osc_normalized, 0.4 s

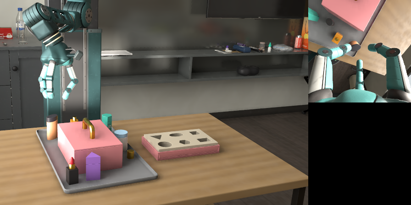R 372 -153 151, 27 -13 -95, 4 -99 15, 48, tips 0 -32 152, 28 16 152, -28 16 152. Base. Camera 1623 -353 514, -88 38 -29, 38 92 5

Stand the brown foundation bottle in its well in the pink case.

[-0.016, -0.034, -0.273, 0.000, 0.001, 0.013, 0.34, 0.000, 0.000, 0.000, 0.000, 0.000, 0.000, 0.000, 0.000, 0.000, 0.000, 0.000, 0.000]
